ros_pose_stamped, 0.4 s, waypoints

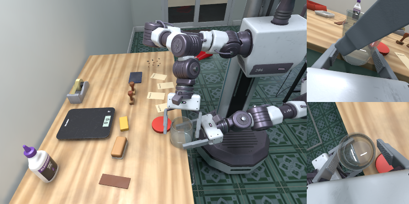R 479 -470 57, 56 -10 -82, -18 -98 0, 104. L 473 -467 23, 19 -98 -10, -98 -19 0, 81. Camera 883 -529 591, -73 -6 -68, -1 100 -7
right_pose: {position: {x: 0.4789, y: -0.4698, z: 0.0566}, orientation: {x: 0.950, y: -0.085, z: 0.299, w: 0.027}}
right_gripper: {position: 0.1040}
left_pose: {position: {x: 0.4733, y: -0.4672, z: 0.0233}, orientation: {x: 0.573, y: -0.473, z: 0.518, w: 0.425}}
left_gripper: {position: 0.0815}

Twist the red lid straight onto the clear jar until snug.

right_pose: {position: {x: 0.4539, y: -0.4691, z: 0.1070}, orientation: {x: 0.964, y: -0.034, z: 0.260, w: 0.037}}
left_pose: {position: {x: 0.4732, y: -0.4672, z: 0.0232}, orientation: {x: 0.572, y: -0.473, z: 0.518, w: 0.424}}
left_gripper: {position: 0.0750}
